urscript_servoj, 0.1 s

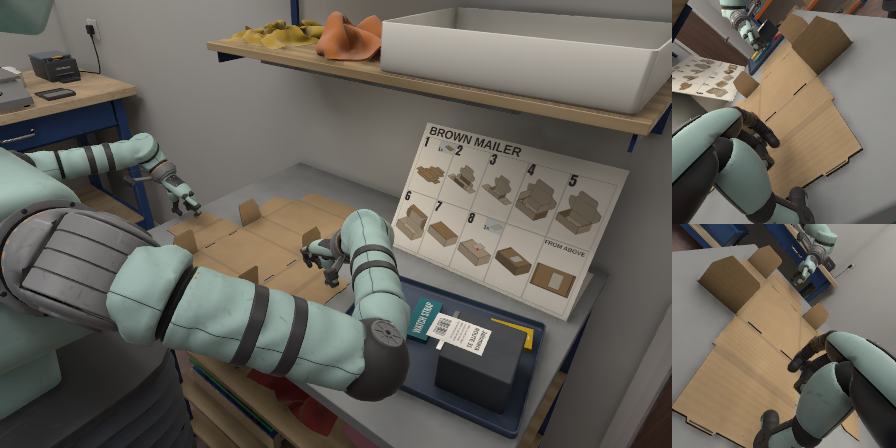R joints 45 56 -42 97 116 -64 -33, 488 -158 839, 4 17 -98, 17 97 17, 30, tips 13 10 91, 13 68 92, 5 37 62. L joints 33 58 -26 83 130 -82 -50, 490 289 816, 3 -17 -98, -16 97 -17, 31, tips 12 -10 91, 13 -69 91, 5 -37 63. Torso joints 226. Base. Camera -60 -647 1415, 66 53 -52, 62 -78 -1
servoj([0.7795, 0.9708, -0.7356, 1.6852, 2.0261, -1.1163, -0.5821]) # right
rq_move(161) # right
set_thumb([0.013, 0.010, 0.091]) # right
set_index([0.013, 0.068, 0.092]) # right
set_middle([0.005, 0.037, 0.062]) # right
servoj([0.5841, 1.0137, -0.4554, 1.4450, 2.2726, -1.4249, -0.8745]) # left
rq_move(158) # left
set_thumb([0.012, -0.010, 0.091]) # left
set_index([0.013, -0.069, 0.091]) # left
set_middle([0.005, -0.037, 0.063]) # left
set_torso([0.226])
set_base([0.000, 0.000, 0.0000])

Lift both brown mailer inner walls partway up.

servoj([0.7325, 0.9682, -0.7187, 1.6296, 2.0573, -1.1268, -0.6758]) # right
rq_move(162) # right
set_thumb([0.013, 0.010, 0.090]) # right
set_index([0.013, 0.068, 0.091]) # right
set_middle([0.005, 0.037, 0.063]) # right
servoj([0.5840, 1.0134, -0.4566, 1.4472, 2.2652, -1.4211, -0.8715]) # left
rq_move(159) # left
set_thumb([0.013, -0.009, 0.091]) # left
set_middle([0.005, -0.037, 0.062]) # left
set_base([0.000, 0.000, -0.0006])
